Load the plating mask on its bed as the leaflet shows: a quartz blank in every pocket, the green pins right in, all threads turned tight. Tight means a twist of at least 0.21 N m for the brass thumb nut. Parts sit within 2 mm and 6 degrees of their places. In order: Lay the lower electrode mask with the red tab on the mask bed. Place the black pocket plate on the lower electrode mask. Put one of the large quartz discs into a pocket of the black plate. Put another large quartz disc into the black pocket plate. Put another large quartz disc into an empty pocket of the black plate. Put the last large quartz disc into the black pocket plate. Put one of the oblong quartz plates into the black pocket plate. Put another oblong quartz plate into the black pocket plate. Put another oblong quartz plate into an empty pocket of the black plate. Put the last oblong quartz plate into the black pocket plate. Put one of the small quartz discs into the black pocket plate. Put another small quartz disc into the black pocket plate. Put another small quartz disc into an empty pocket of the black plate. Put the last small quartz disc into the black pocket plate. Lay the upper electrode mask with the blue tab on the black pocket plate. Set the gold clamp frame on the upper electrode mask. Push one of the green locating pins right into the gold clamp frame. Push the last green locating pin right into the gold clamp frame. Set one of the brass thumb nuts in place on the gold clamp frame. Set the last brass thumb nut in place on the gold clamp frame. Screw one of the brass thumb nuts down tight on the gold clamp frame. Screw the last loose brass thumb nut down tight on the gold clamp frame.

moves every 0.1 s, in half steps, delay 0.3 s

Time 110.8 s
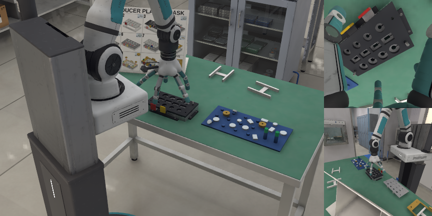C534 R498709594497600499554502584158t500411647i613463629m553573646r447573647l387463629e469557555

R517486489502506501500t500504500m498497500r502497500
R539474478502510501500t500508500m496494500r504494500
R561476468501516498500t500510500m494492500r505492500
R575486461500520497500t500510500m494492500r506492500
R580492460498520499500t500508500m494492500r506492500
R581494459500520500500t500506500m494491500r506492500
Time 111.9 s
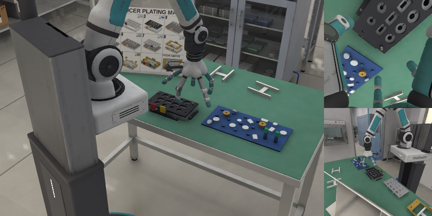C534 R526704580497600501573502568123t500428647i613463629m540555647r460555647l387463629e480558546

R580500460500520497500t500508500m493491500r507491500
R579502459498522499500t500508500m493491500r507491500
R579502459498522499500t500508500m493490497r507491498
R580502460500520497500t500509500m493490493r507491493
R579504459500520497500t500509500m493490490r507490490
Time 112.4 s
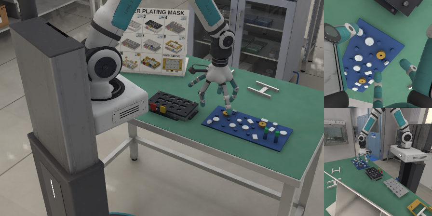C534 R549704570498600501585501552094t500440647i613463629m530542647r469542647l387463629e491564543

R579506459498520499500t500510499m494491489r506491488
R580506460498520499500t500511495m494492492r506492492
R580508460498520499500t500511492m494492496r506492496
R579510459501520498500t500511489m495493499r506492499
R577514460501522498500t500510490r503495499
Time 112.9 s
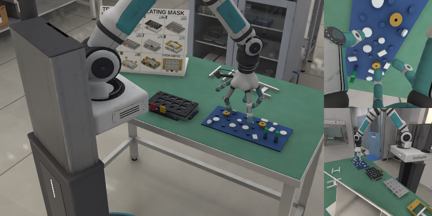C534 R571706559499600500594501534059t500454646i613463629m519526635r480527635l387463629e504572539

R577516460498520499500t500510494r502497500
R576522462498520499500t500509497
R572528464500520497500t500507500r501499500
R554536472500514497500t500497501m499498498r502498498l501500501
R537538481498508499500t500501500m500500499r500500499
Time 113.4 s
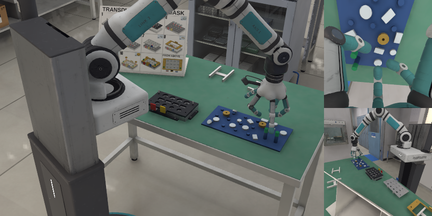C534 R593710548499600500599501515034t500471633i613463629m514519633r486519633l387463629e516585534

R518524491498504499500t500503499
hold
hold
R497496500501500498500
R497498500
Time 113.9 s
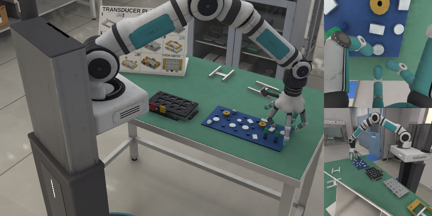C534 R605718542499600500600501505030t500476633i613463629m513518632r487518632l387463629e523595533

hold
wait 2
R497498500
R496496502
hold
hold
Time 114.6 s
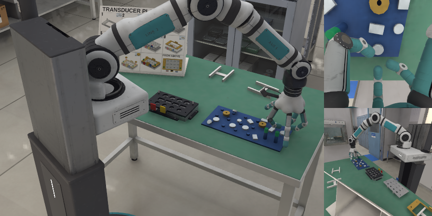C534 R604718543500600500600500505029t500478632i613463629m513518632r487518632l388463630e523595533

hold
R498516499
R497530497
R497532497
R498524499
R497512500
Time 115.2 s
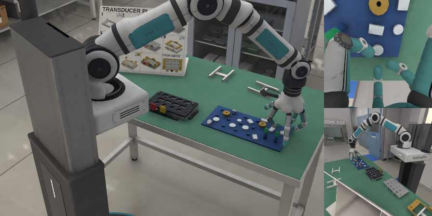C534 R604720543500600500600500505029t500478632i613463629m513518632r487518632l388463630e524597533

R497502500
hold
hold
Rt500503500m498498500r502498500
Rt500504500m497496500r503496500
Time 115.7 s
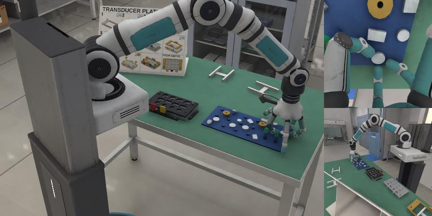C534 R604725543500600500600500505029t500478632i613463629m513518632r487518632l388463630e525599533

Rt500504500
Rt500504500m497496500r503496500
Rt500504500m497496500r503496500
Rt500499500m500500501r503496500
Rt500501499m499499499r500499499
Rt500503497i496501504m498498497r501498497l503501502
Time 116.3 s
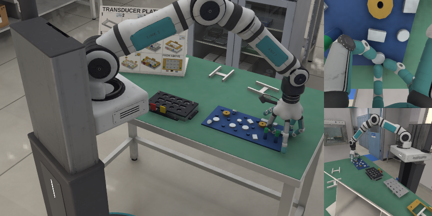C534 R604725543500600500600500505019t500482633i613463629m510515633r490514633l388463630e525599533

Rt500503498i494502505m499498498r500500498l505502505
Ri494502505l506502505
Ri495502504l506502505
Ri494502505l503501503
hold
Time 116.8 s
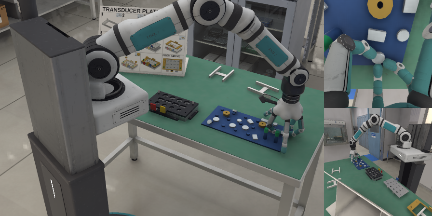C534 R604725543500600500600500505019t500482632i607465634m510515632r490514632l391465633e525599533

R498492499
R498482499
R491468505
R476456514
R447452529
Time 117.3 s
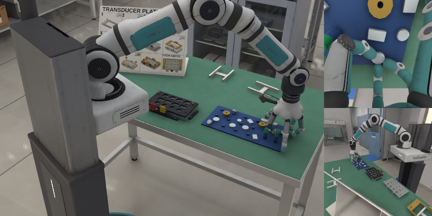C534 R604723542500600500600500505019t500482632i602467638m510514632r490514632l396466637e524598533

R415458546
R394468558
R388476563
R388484563t500503498r502498499l500500499
R388488563i499500500m498497498
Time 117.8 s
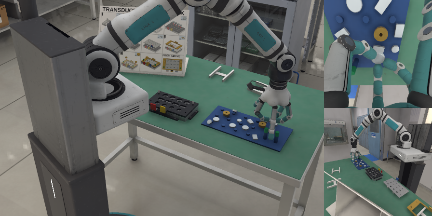C534 R587713552500600500600500505019t500482632i602467639m511514632r490514632l396466637e513581537

R388492563i498500501l501500500
R386494561i497501502l499500499
R386498561i496502503
R388500563
R388502563
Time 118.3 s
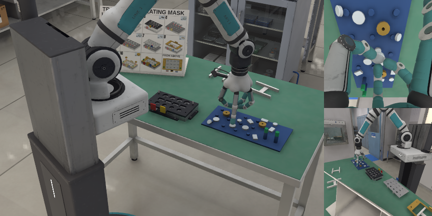C534 R556710569501600500600499505019t500482632i600467640m511514633r490514632l401468641e497568545

R386504561
R389508561
R393514559
R411522548
R439528532
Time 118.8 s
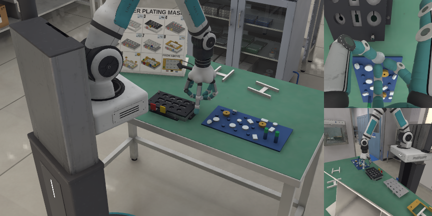C534 R525712587501600500600499505019t500482632i596469642m511514633r490514632l402468641e483562554

R469524516
R489512504
hold
hold
hold
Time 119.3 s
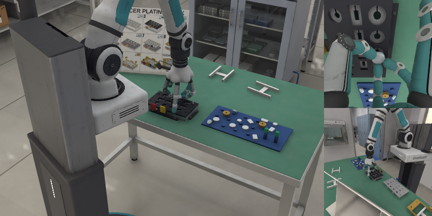C534 R511718595500600500600500505019t500482632i596469642m511514633r490514632l402468641e479564561

hold
hold
R503498497
hold
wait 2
R498508496
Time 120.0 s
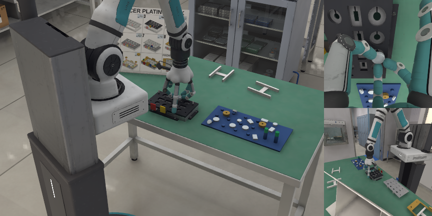C534 R511718595500600500600500505019t500482632i596469642m511514633r490514632l402468641e480564561

R498518493
R498514496
Rm497498497l496499497
hold
hold
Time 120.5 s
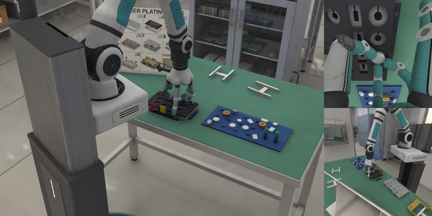C534 R511720595500600500600500505019t500482632i596469642m511514633r490514632l402468641e481566562

Rt500502499m498498499l497499498
R500496497t500501500m500499500r501499500l499499499
Rt500499500m501500500r500501500l499500500
R501492496m501501500r499501500
R506478492500506500500t500498500
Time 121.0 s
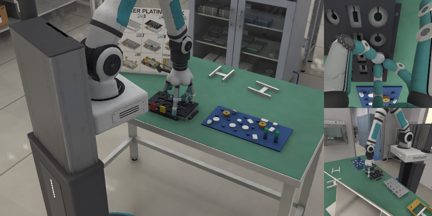C534 R511720595500600500600500505019t500482633i596469642m510514632r490514633l401468641e481565562

R517464483500514500500t500496500i507497495m503504500r497504500l493497495
R545464459500536500500i510496493l490496492
R572472435500558500500i513496490
R588484423500572500500r499501500
R594496419500576500500i504499496l496499497
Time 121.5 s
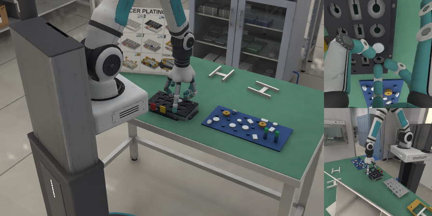C534 R516714591500600500600500491027t500478633i602467639m512517632r488517632l396466637e480562556

R594510419500574500500i504499497
R587522424498570499500i502499498l496499497
R562532445498552499500l496499497
R535534467498530499500i504498497l496499496
R513522485498512499500i504499497l496499496
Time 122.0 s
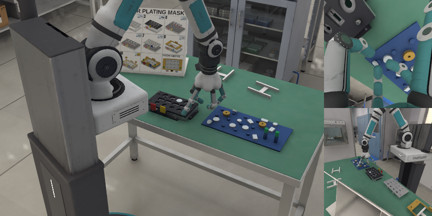C534 R540715570499600501572501430029t500478632i608465634m513518632r487518633l392465634e492565546

Ri504499496
Ri504499497l498499498
hold
hold
Rl496499496
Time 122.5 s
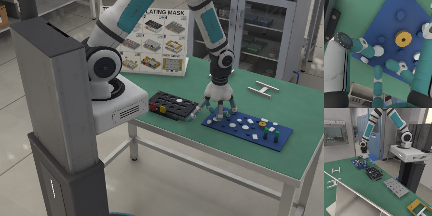C534 R545719565500600500562500421029t500478632i611464631m513518632r487518633l391465633e498569545

R500506500
R500518500i502499498
R500524500l498499498
R500522500
R498514499i500500499
Rl496499496
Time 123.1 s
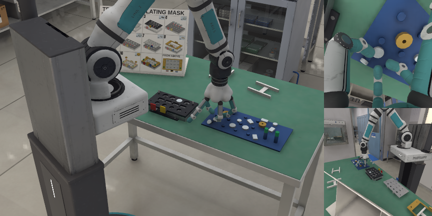C534 R545722566500600500562500421029t500478632i612464630m513518632r487518633l391465633e500571547

hold
hold
Rt500503500i501500500m498498500r502497500
Rt500505500m497496500r503496500
Rr503496500
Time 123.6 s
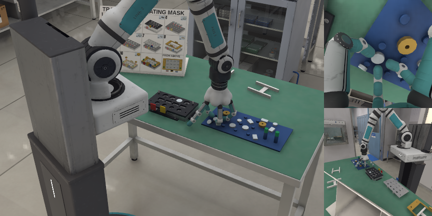C534 R545725566500600500562500421029t500478632i612464629m513518632r487518633l391465633e501572547

Rt500505500m497496500r503496500
Rt500505500m497496500r503496500
Rt500500499m501500500r500499500
Rt500502498i499500501m499498498r501498498l497499497
Rt500503496i496501504m498497496r502497496l501500500
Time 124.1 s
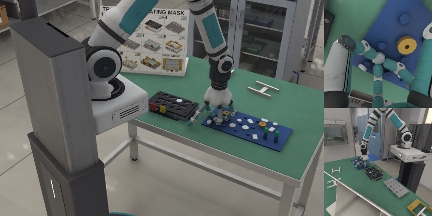C534 R545725566500600500562500421019t500483634i613464629m511515633r490514634l391465633e501572547

Ri493502506m498497497r502498497l503501503
Rt500504498i493502506m497497498r502497498l504501503
Ri494502505l503501502
Ri494502505
Rl505501503
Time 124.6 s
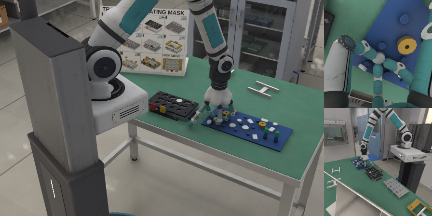C534 R545725566500600500562500421019t500483632i607465634m511515632r490514632l395466636e501572547

R498494499r503497498l506502504
R498484499i499500500l506502504
R493468502500502500500l505502503
R483454511
R459452531500504500500
